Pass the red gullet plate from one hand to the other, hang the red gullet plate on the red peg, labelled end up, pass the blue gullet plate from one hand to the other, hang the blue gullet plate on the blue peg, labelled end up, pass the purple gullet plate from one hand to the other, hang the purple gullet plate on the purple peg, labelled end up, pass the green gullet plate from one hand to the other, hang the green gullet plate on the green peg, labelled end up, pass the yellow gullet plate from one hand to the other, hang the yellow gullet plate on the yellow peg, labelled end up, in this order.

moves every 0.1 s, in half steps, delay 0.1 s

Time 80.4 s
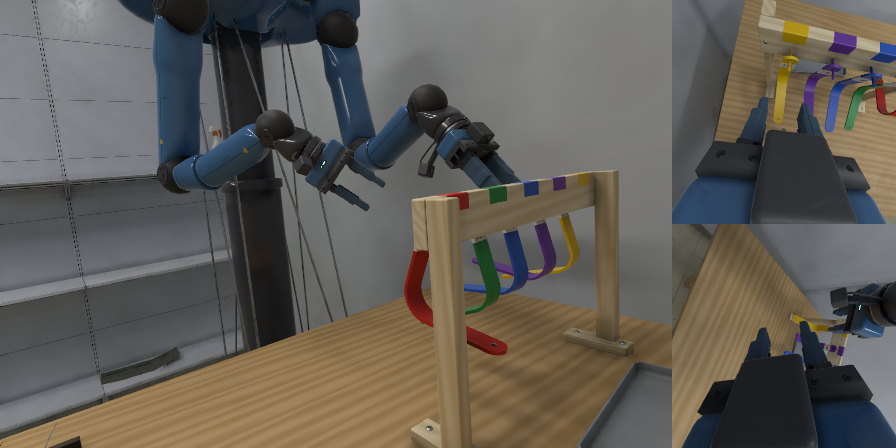C507 R516511444578562497562422488043e405489490 L566511415539573444418500443044e517488520

L486486521
L494490510
L497496504
hold
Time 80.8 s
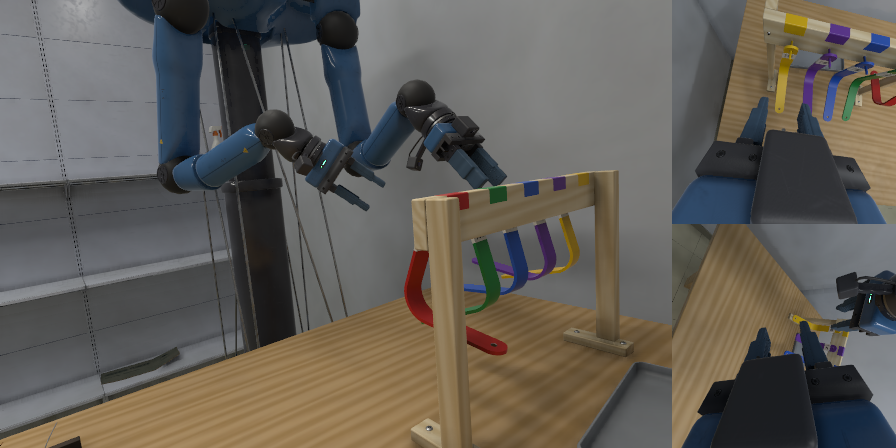C507 R516511443578562497562422488043e405489490 L563508420539573444418500443044e515489524

hold
hold
hold
hold
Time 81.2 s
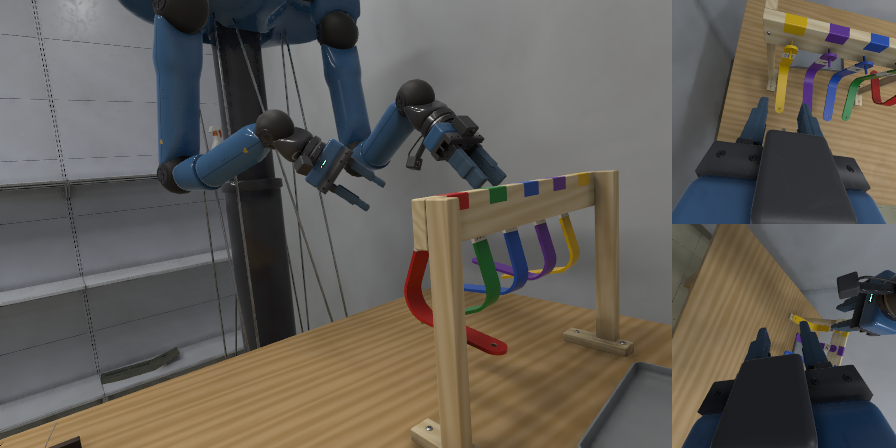C507 R516511443578562497562422488043e405489490 L563508420539573445418500443044e515489524

L500500500
hold
hold
hold
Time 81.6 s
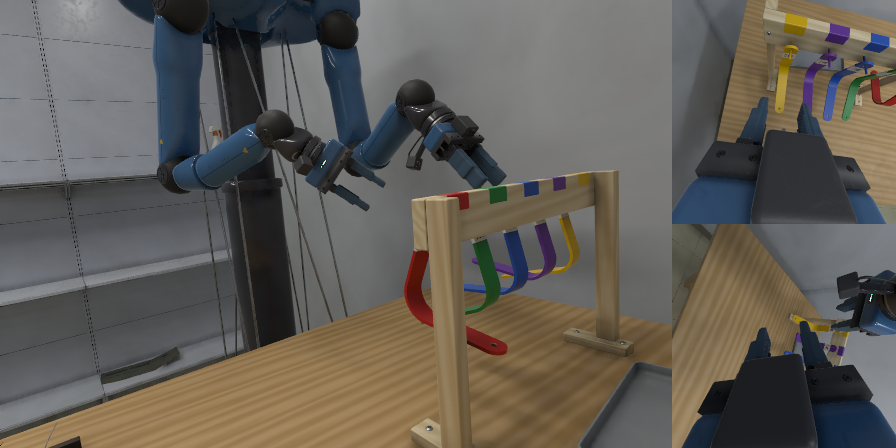C507 R516511443578562497562422488043e405489490 L563508420539573445418500443044e515489524

done
